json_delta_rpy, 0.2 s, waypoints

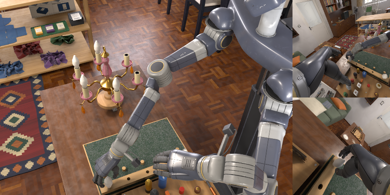R 672 89 71, 0 0 -100, 97 24 0, 44, tips 14 18 124, 24 76 126, 6 77 125, -10 40 66, -21 39 59. L 486 310 432, -7 -42 -91, -85 50 -16, 96, tips 15 12 123, 21 -106 124, 4 -106 125, -13 -107 122, -28 -104 102. Base. Camera 733 751 1217, -22 -66 -72, -95 32 0

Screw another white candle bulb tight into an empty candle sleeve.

{"right": {"position": {"x": 0.2, "y": -0.3, "z": -17.2}, "rotation": {"roll": 0.0, "pitch": -0.1, "yaw": 0.0}, "grip": 0.35, "thumb": {"thumb_x": 1.0, "thumb_y": 2.0, "thumb_z": 0.0}, "index": {"index_x": 0.0, "index_y": -3.9, "index_z": 0.0}, "middle": {"middle_x": 0.0, "middle_y": -3.1, "middle_z": 0.0}, "little": {"little_x": 0.3, "little_y": 0.0, "little_z": 0.1}}, "left": {"position": {"x": 0.0, "y": -0.7, "z": 0.2}}, "base": {"forward": 0.0, "left": -0.1, "turn_left": 0.0}}
